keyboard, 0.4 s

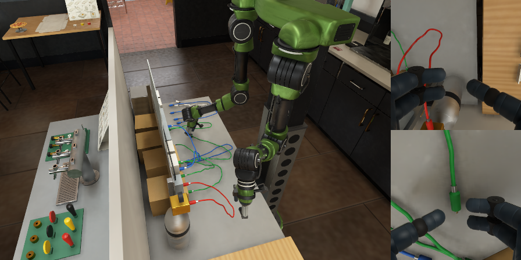R -51 1189 1313, -9 99 5, -48 0 -88, 23, tips 0 -21 129, 12 19 130, -12 20 130. L 156 878 544, -5 99 16, 6 16 -98, 23, tips 0 21 130, 12 -19 131, -12 -19 130. Base. Camera 1229, -1 66 75, 100 2 0

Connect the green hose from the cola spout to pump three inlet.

R> d2 f13 s1 L> d1 x1
